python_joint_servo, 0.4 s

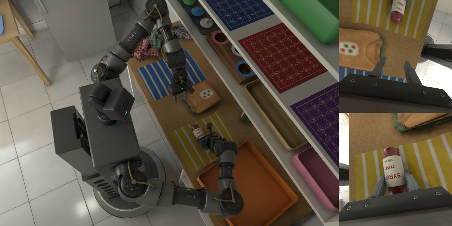R joints 79 31 -92 105 -54 6 63, 473 -52 871, -10 56 -82, 98 17 -1, 47. L joints 119 30 -115 131 -55 10 110, 415 148 990, 2 -20 -98, -99 -17 1, 49. Torso joints 710. Base. Camera 129 -456 2175, 15 41 -90, 95 -30 2
right.servo_j([1.387, 0.534, -1.608, 1.828, -0.942, 0.102, 1.091])
right.gripper.move(0.047)
left.servo_j([2.079, 0.527, -2.001, 2.287, -0.965, 0.169, 1.920])
left.gripper.move(0.049)
torso.move(0.710)
base.move(0.000, 0.000, 0.000)

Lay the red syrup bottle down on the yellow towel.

right.servo_j([1.381, 0.534, -1.610, 1.822, -0.938, 0.100, 1.083])
right.gripper.move(0.037)
left.servo_j([2.079, 0.527, -2.000, 2.289, -0.965, 0.168, 1.921])
